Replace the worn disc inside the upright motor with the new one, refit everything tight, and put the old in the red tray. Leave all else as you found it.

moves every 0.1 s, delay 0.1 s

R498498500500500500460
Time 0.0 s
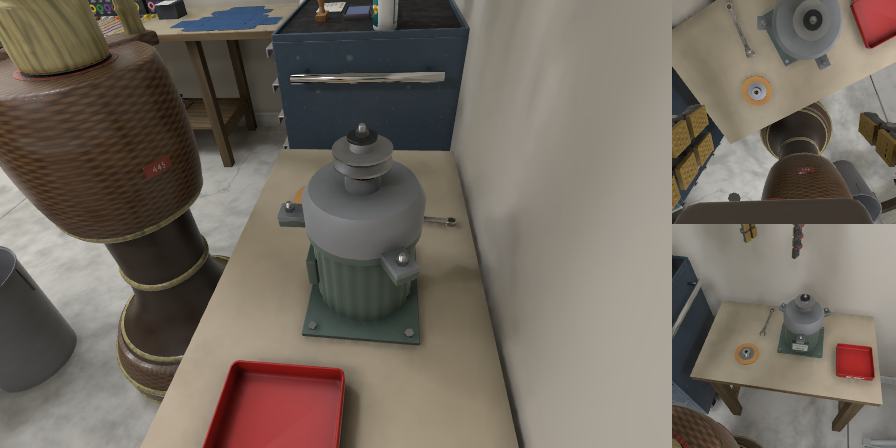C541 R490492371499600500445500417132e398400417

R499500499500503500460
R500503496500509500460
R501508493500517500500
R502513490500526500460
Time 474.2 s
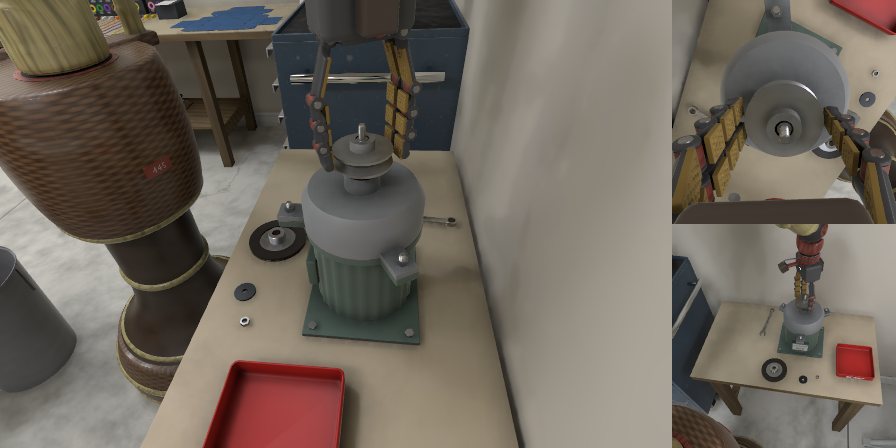C541 R503554346500600500406500466080e428427394

hold
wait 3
R499492500
R499483499
R499471499
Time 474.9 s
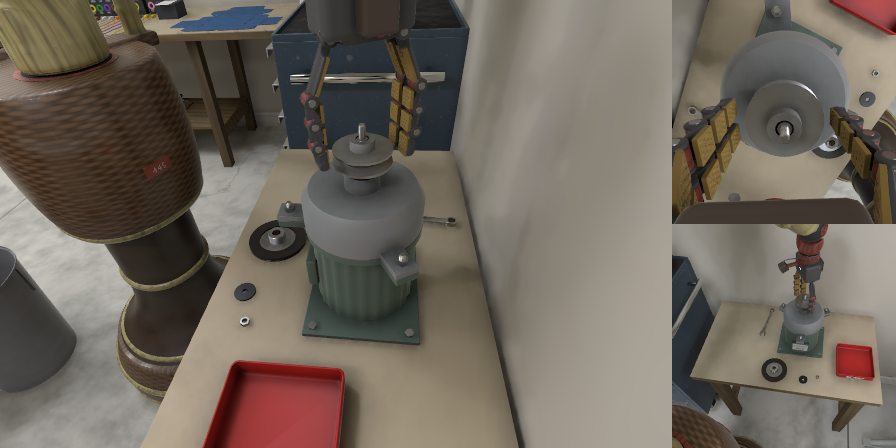C541 R503553346500600500406500466088e427427394

R497463500500500500460
R490464500500499500460
R479471500500498500460
R463482498500497500500
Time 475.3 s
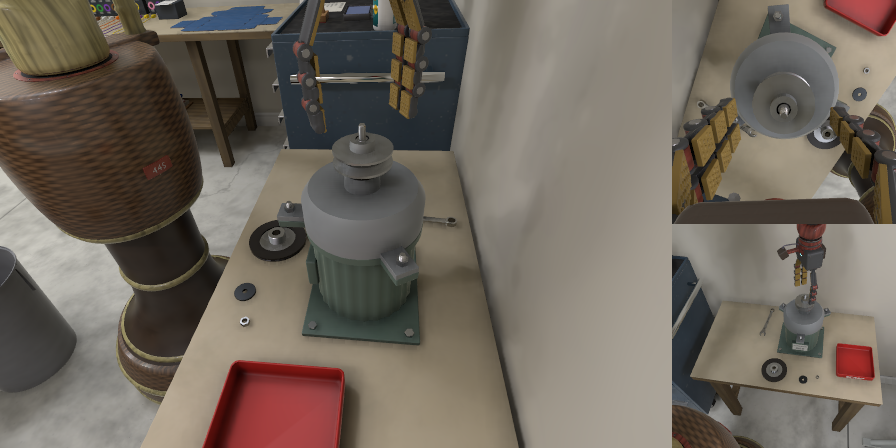C541 R502540346500600499406500465088e423421397

R451490498501496500500
R443497498501495501500
R441501498500494501464
R444513499500494501500
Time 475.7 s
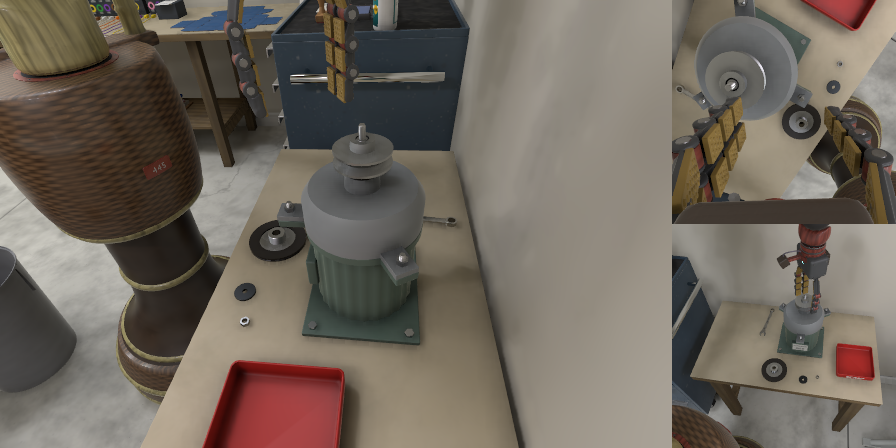C541 R484536345501600500408501460074e410413400

R451526499500494501500
R463541499500494501500
R475551499500494501500
R484557499500494501500
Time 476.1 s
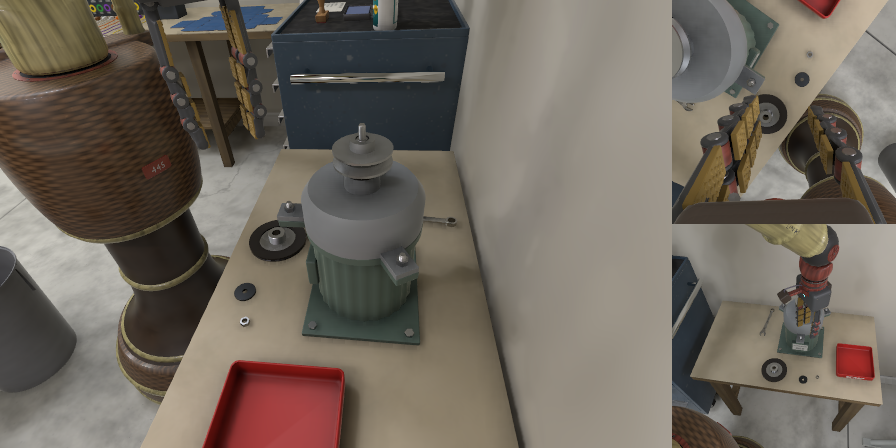C541 R464546345501600500412501452046e402411400

R488559500500494501500
R489559500499495500500
R489559501499495499500
R490558501499495499500
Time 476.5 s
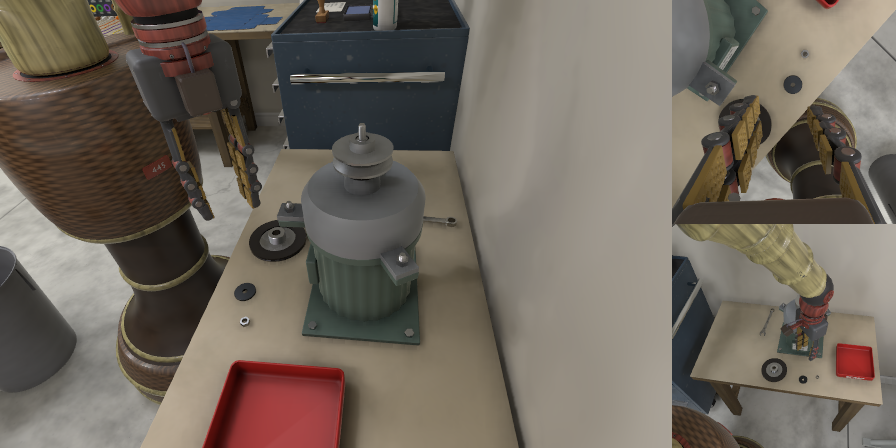C541 R458571344499600501417500445046e409421391

R491558500499495500500
R493553500499495500500
R494547501500496499500
R497533500
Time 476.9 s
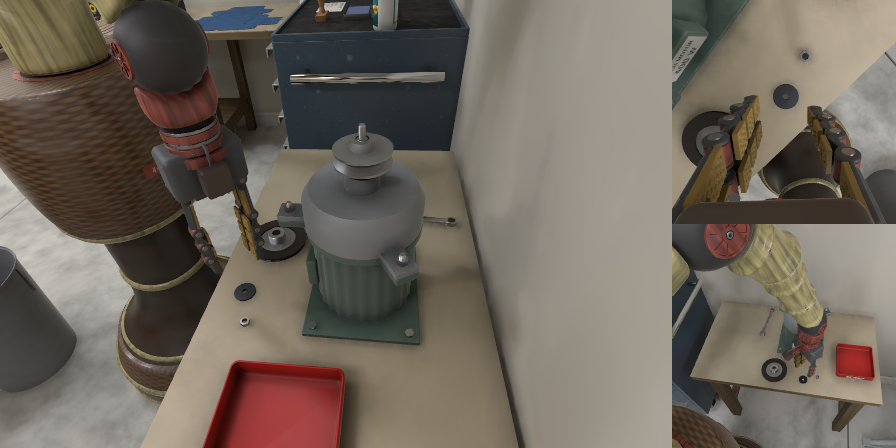C541 R454596345499600500421500439046e417436382

R497521500
R499508499
R499502501499500500500
hold
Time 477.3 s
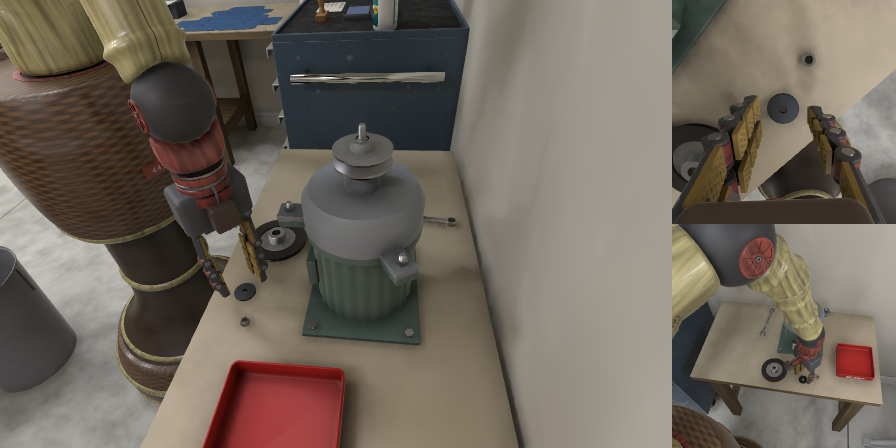C541 R453606345500600501422500437046e420443378

hold
hold
hold
R499506501
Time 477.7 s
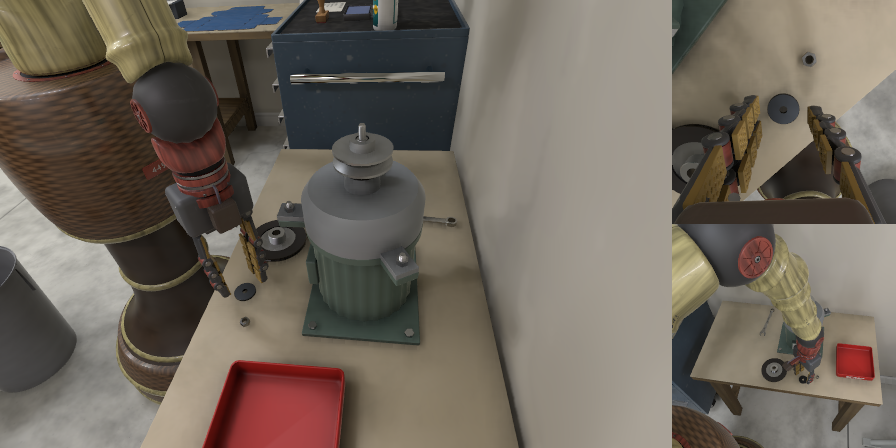C541 R454607345500600500422500437046e420443378

R499512501
R499515502
R499512501
R499507501
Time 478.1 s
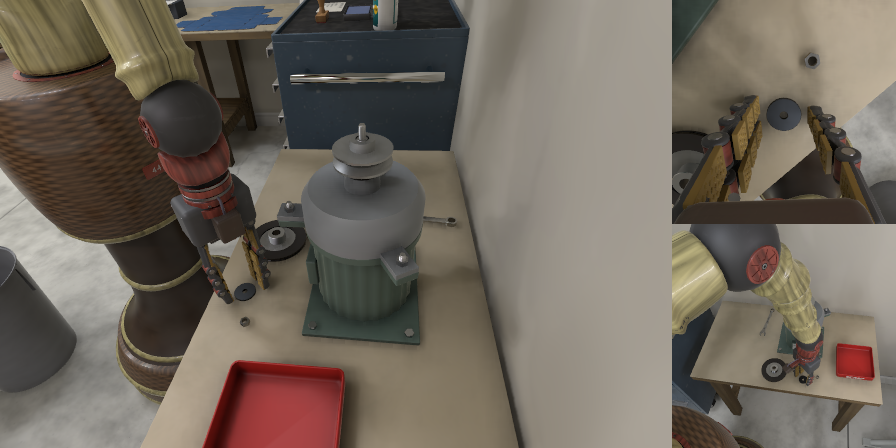C541 R454612345500600500422500437046e422448376

hold
R499499500500500500490
R499499500500500500484
hold
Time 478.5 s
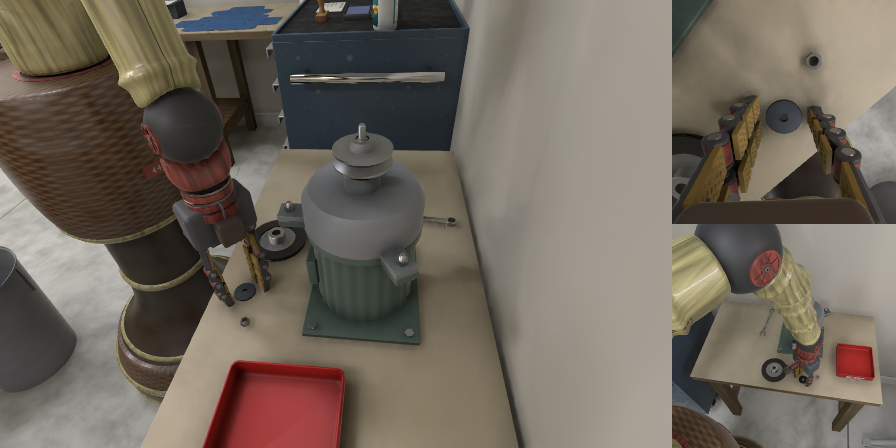C541 R453613345500600500422500437046e422448376

hold
hold
hold
hold
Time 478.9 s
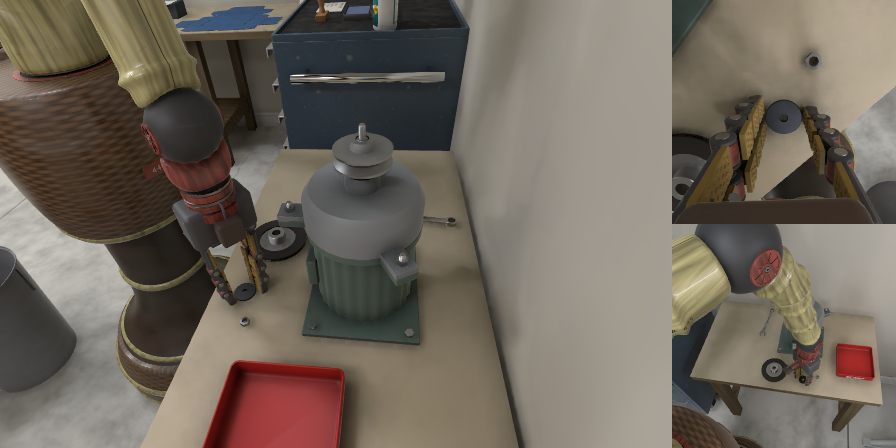C541 R454613345500600500422500437034e422448376

hold
hold
R499499500500500500495
hold
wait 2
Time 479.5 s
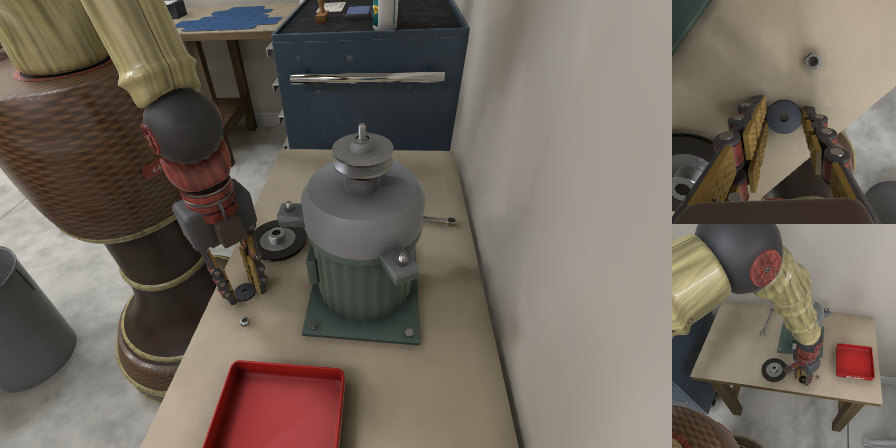C541 R453613345500600500422500437033e422448376

hold
hold
R500490501
R500479501
R504464500
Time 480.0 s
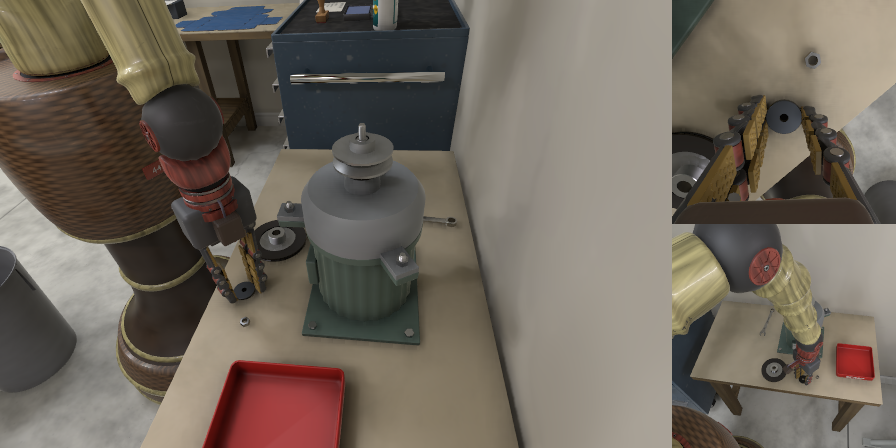C541 R454611345500600500422500437033e422447376

R506454501
R509447501500500500500
R510444501
R511443501
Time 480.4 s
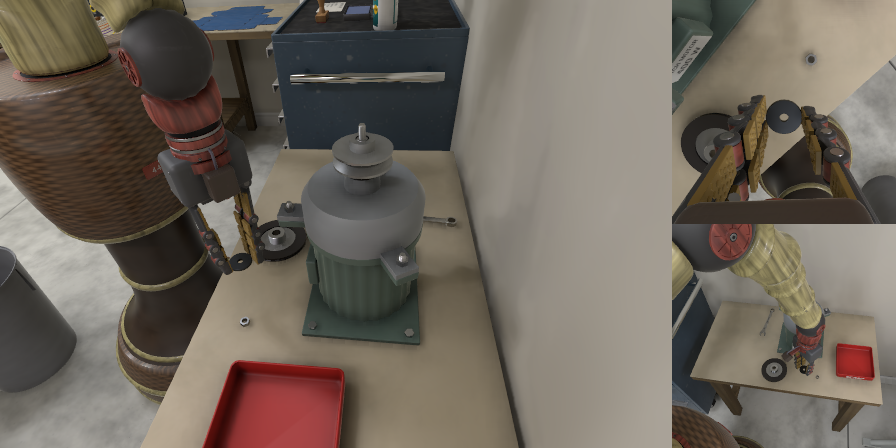C541 R456592345500600500422500437033e417435383

R511443500
R511444500
R510443500
R511443501
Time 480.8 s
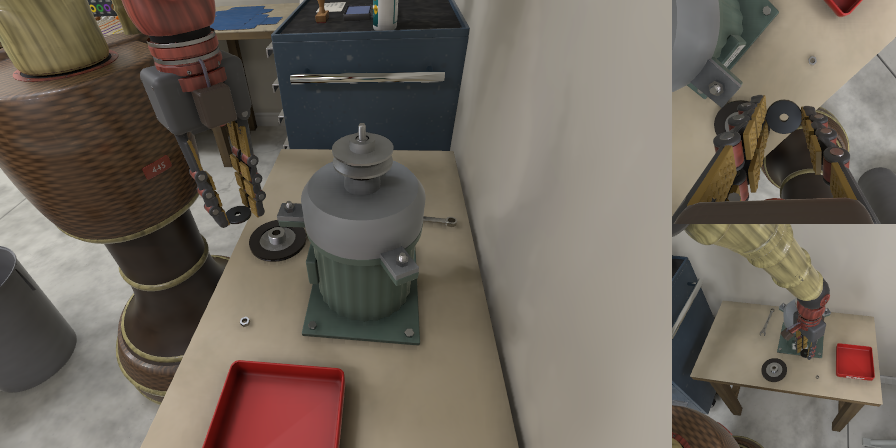C541 R461569345500600499422500437033e410422391

R512444501
R517447501
R525450500
R537461501
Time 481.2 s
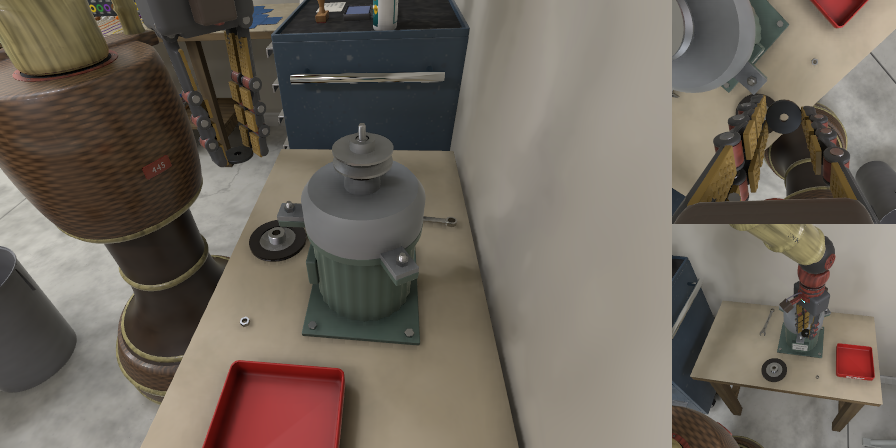C541 R467547345500600500422500437033e405413399

R546473501
R552486501
R554493501
R548498502
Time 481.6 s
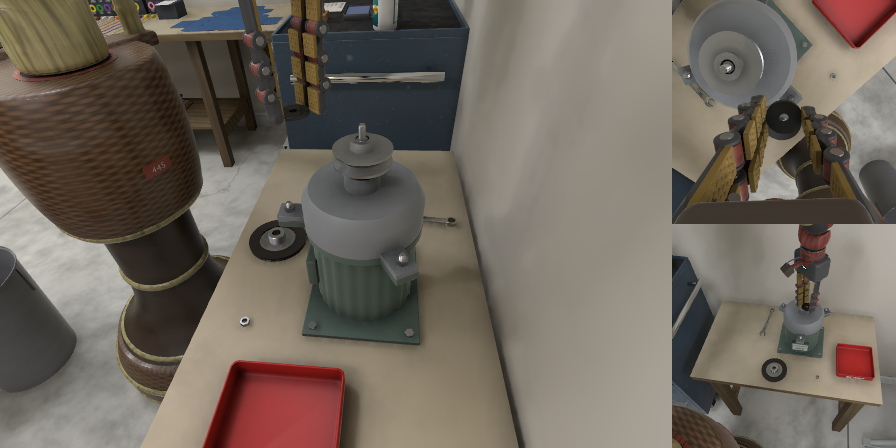C541 R487537345499600500422499437033e412414399

R540500502
R525504501
R512508500
R502506500
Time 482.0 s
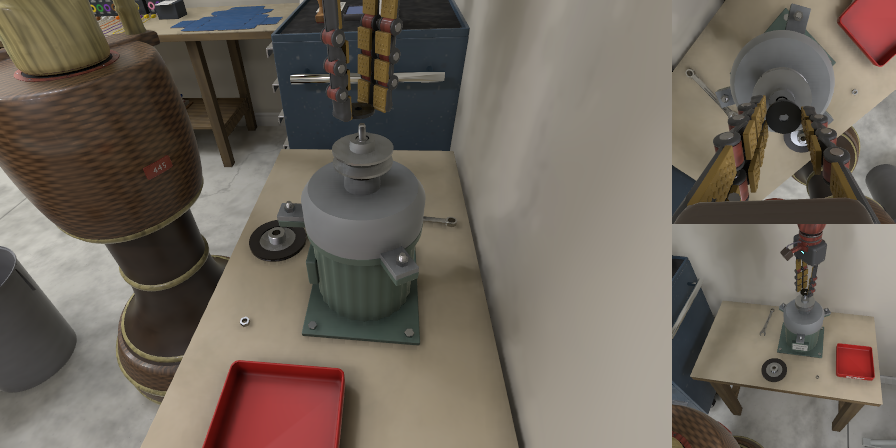C541 R503539346499600500422499437033e423420397

R499501500
hold
hold
R499502499
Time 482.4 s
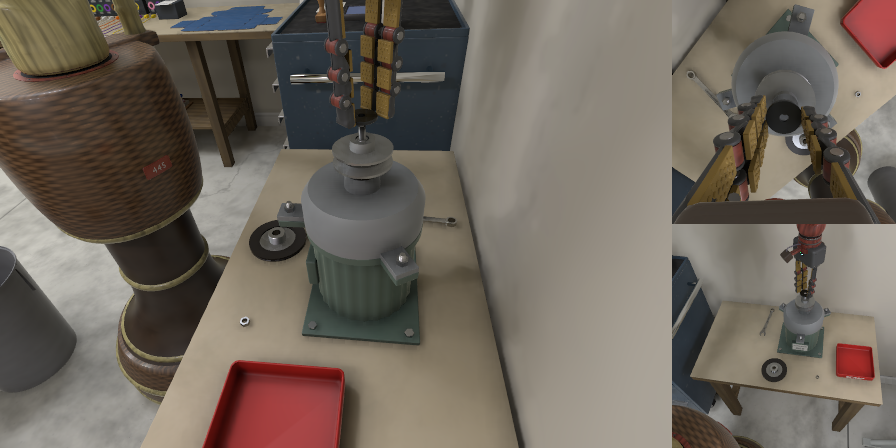C541 R503540346500600500422500437033e424421396

R499505498
R499506498
R499504499
R498502500
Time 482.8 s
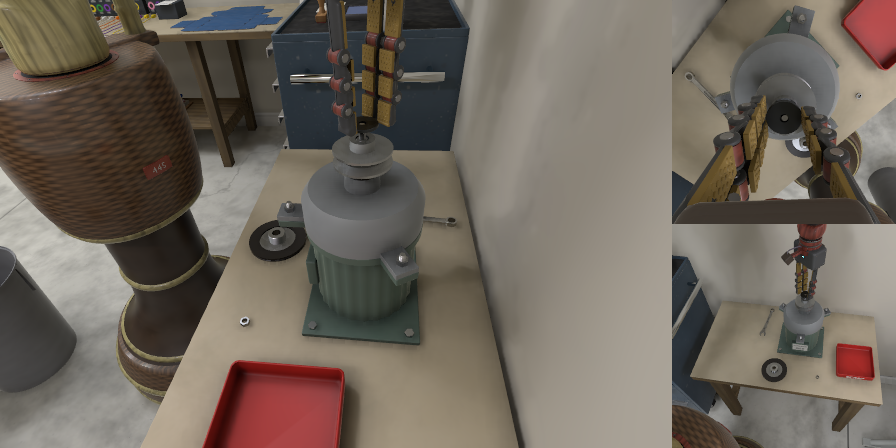C541 R503543345500600500422500437033e425423396

hold
hold
hold
R499503500
R499506500
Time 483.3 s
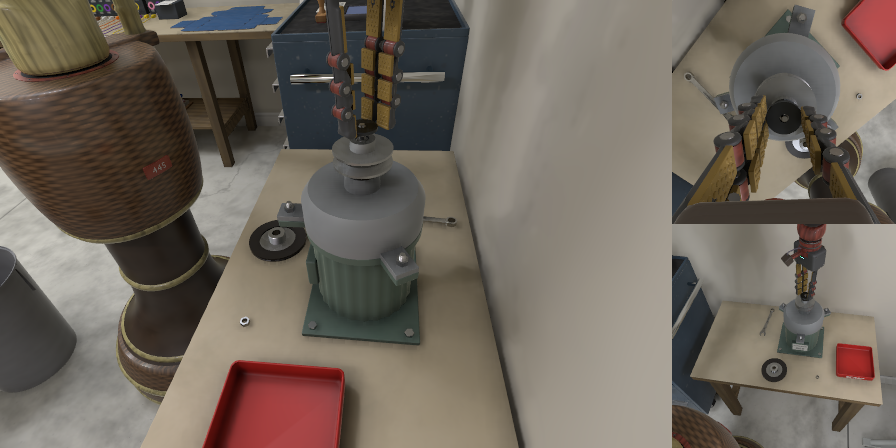C541 R503543346500600500422500437033e425423396

R499507500
R499505500
hold
hold
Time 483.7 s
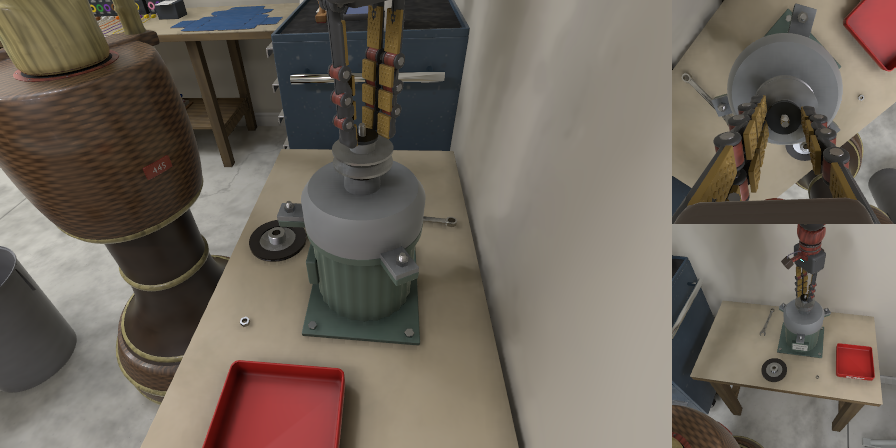C541 R503546345500600500422500437033e426424395

R499498500
hold
hold
hold
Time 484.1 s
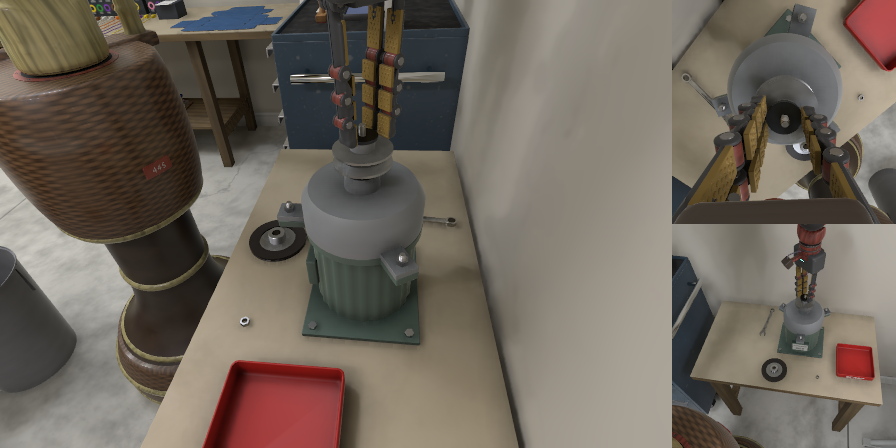C541 R503546345500600500422500437033e426424395

R498498500500500500513
hold
hold
hold
hold
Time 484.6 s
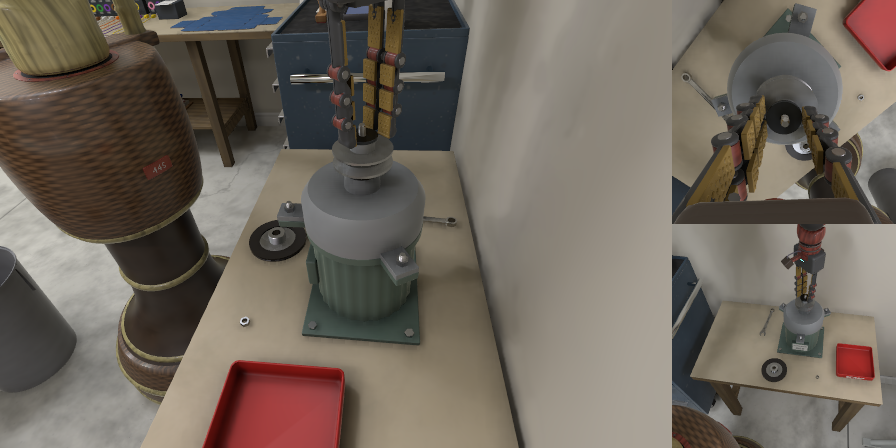C541 R503546346500600500422500437039e426424395

hold
hold
R499499500
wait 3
R498491500
R497484500
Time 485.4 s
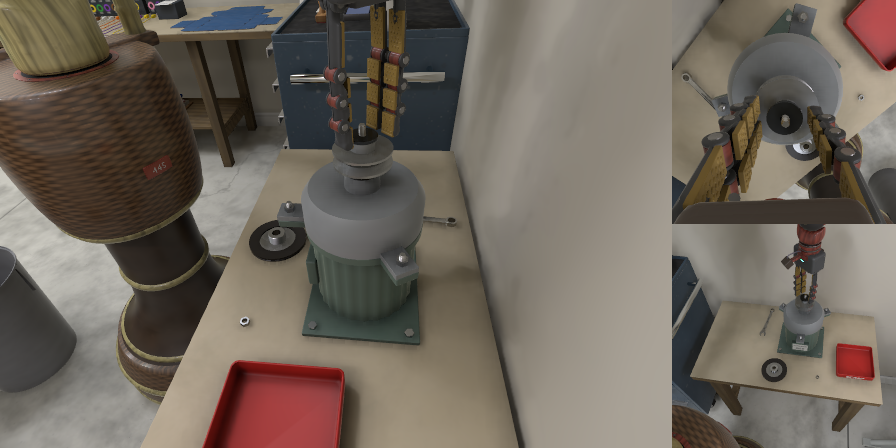C541 R503546346499600500422500437046e426424395

R493479498500497499500
R485481496500492500476
R472485491500485500500
R462492487500478500500
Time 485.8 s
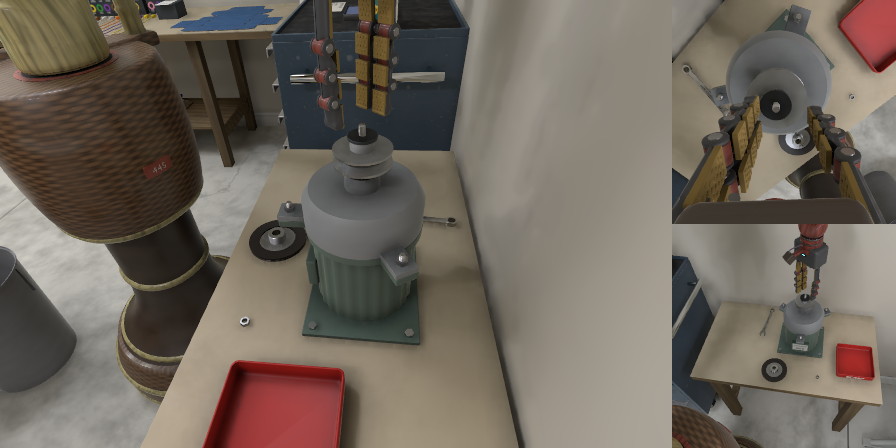C541 R500539345500600500427500431046e422420396

R456498485500474500500
R457503486500473501500
R465515488500473501500
R473529491500473501500
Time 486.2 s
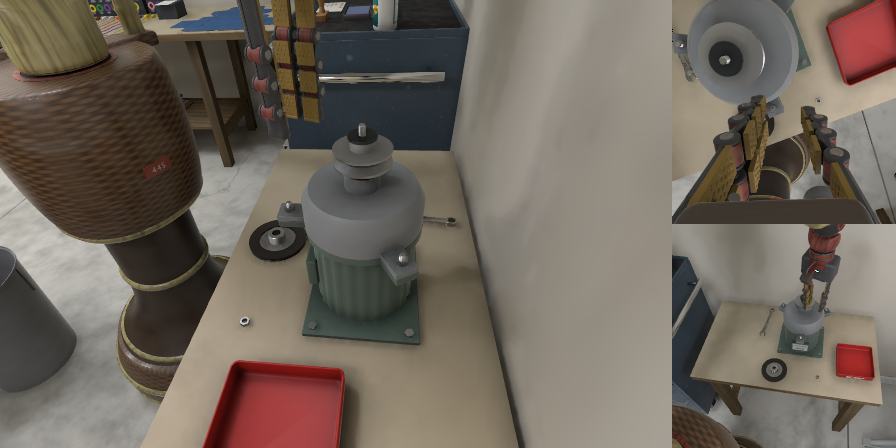C541 R482539339501600500457500410029e412415396

R477543493500471501500
R478551493499468500500
R477555493499466500500
R476555493499465500500
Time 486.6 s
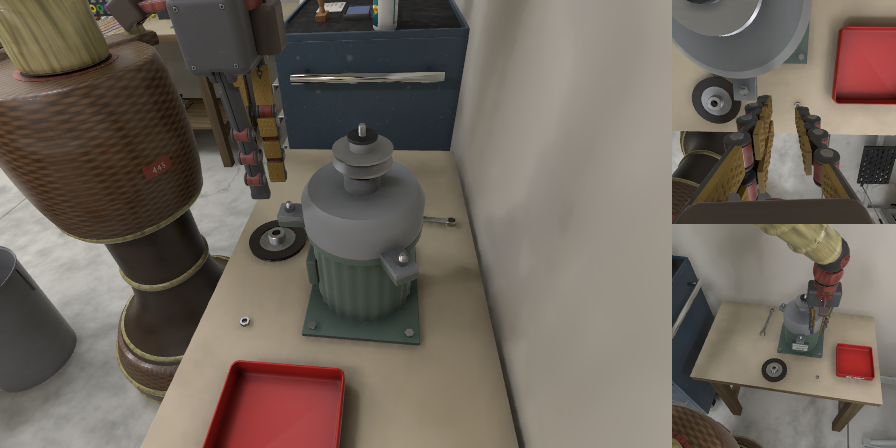C541 R473558336500600501499501400022e413420391

R477554493499465500500
R477555494499465500500
R478555493499465500500
R478554493499467500500
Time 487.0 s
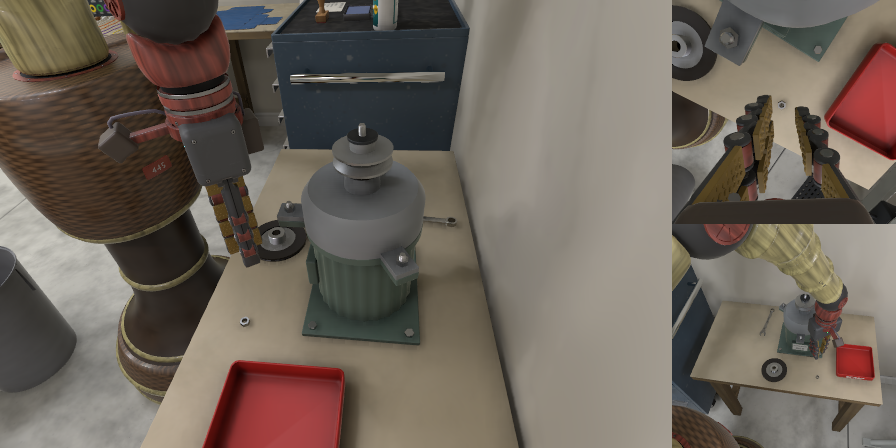C541 R464582333500600501548501412022e416430382

R481550495499472500500
R486544496499479499500
R492533498499487499500
R497521499
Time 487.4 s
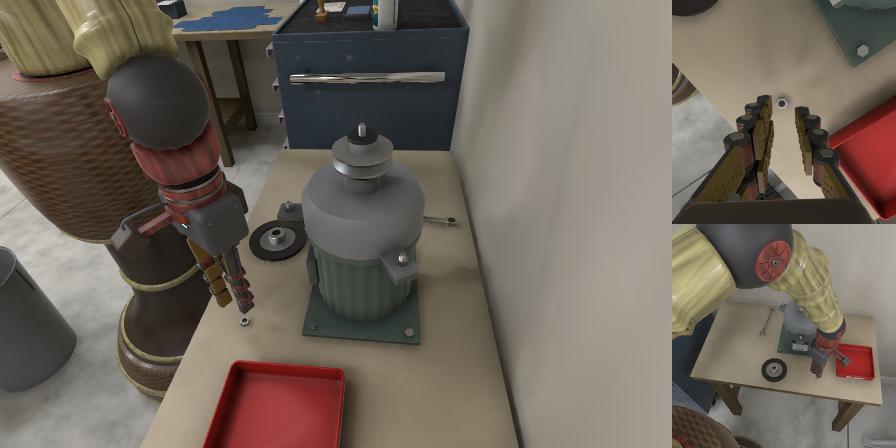C541 R457603330500600501576500436022e419443373

R499509501
R499502502500500500500
R499498501
hold
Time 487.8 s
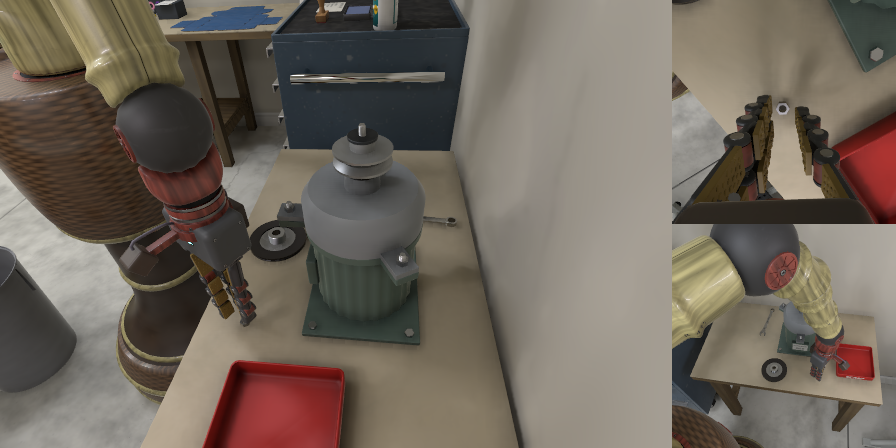C541 R457607330500600500578500438022e420447371

hold
R500499501500496500500
R500499501500492500500
R499500501500490500500
R499500501499488500500
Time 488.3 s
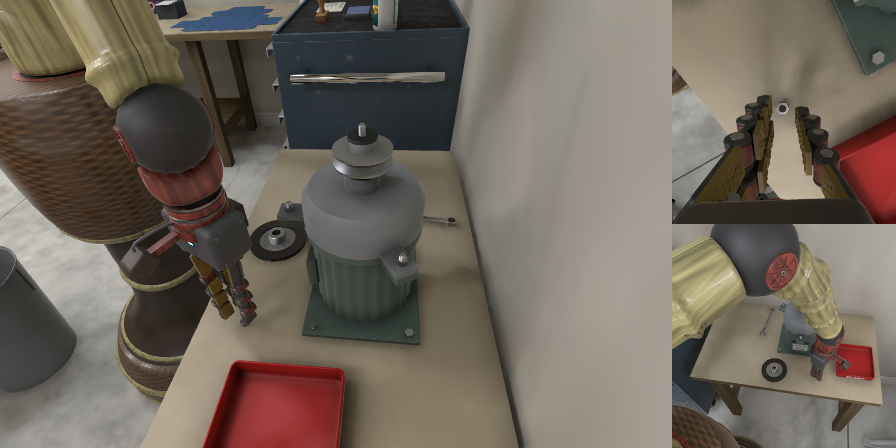C541 R457607330500600500581500442022e420447371

R499501501499485500500
R499501501500482500500
R499502501500481500500
R500503500500482500500
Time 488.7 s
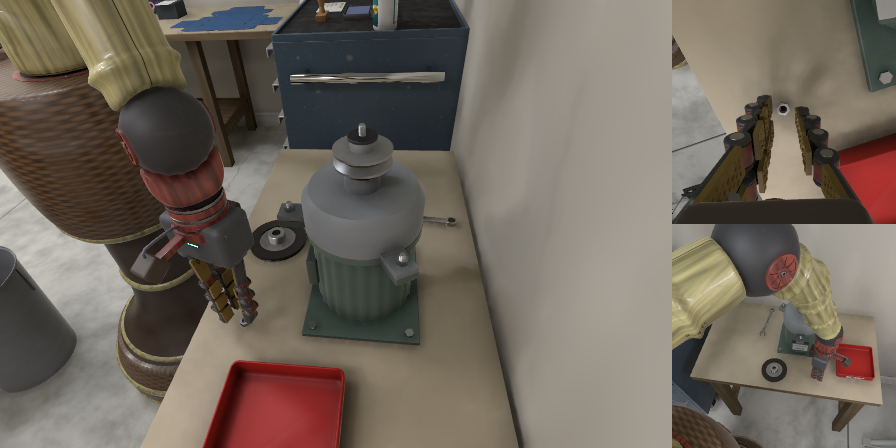C541 R456608330500600500592500460022e420448371

R500504501500485500500
R500505501500488500500
R499507501499493500500
R499509501499497500500
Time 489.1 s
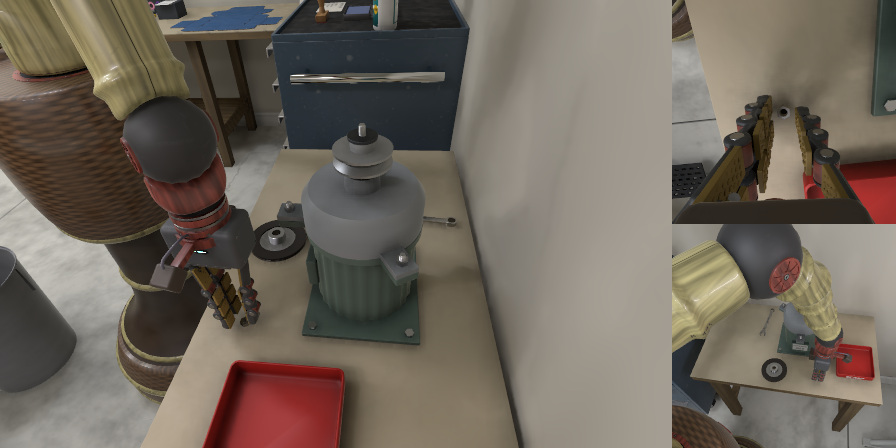C541 R456610330500600500598500482022e421450370

R499507501
hold
hold
R499499500500500500488
hold
